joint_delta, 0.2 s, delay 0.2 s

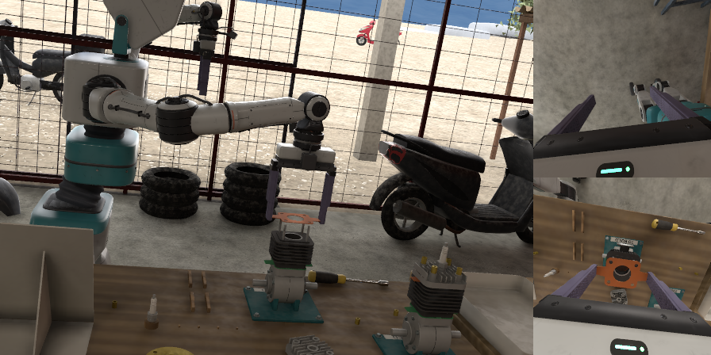R joints 93 58 -81 70 -92 101 102, 523 -452 232, 0 0 -100, 100 1 0, 115. L joints -8 127 40 111 -44 99 -139, 324 299 416, 0 0 -100, 0 -100 0, 128. Torso joints 393. Base. Camera 189 -1716 638, 19 95 -24, 98 -16 14

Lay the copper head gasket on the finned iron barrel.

R491502499503499490501494 B500500500
